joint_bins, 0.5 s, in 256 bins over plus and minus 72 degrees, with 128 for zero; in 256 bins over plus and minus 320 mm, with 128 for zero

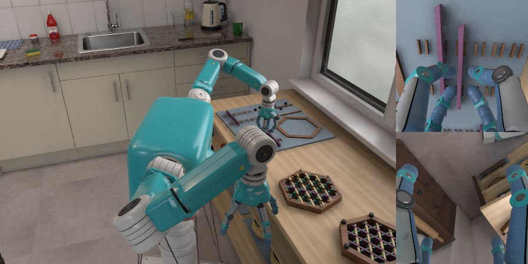R joints 167 108 -126 110 120 -115 -1, 302 -445 345, 0 0 -100, 83 56 0, 126, tips 0 -73 123, 72 0 123, 0 72 123, -72 0 123. L joints 72 104 -79 118 -81 71 -74, 367 463 75, 1 -1 -100, -25 -97 1, 25, tips 0 20 123, 20 0 123, 0 -19 123, -20 0 123. Torso joints 318. Base. Camera 293 -1094 974, -14 85 -51, 99 15 -3

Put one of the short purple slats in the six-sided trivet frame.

128 128 128 128 128 128 128 255 128 128 128 128 128 128 128 128 128 128 128 128 124 130 126 128 126 122 122 52 128 128 128 128 128 128 128 128 128 128 128 128 128 128 128 128
